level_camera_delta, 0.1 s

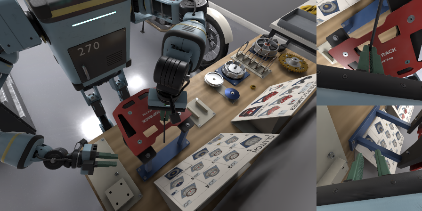R -146 687 199, 96 27 5, 19 -79 58, 26. L 45 493 293, 0 100 0, -100 0 7, 4. Base. Camera 771, 4 82 57, 100 -5 0

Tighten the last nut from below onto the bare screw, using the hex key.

R493519482446489508500 L482498484499446501496 B500500500
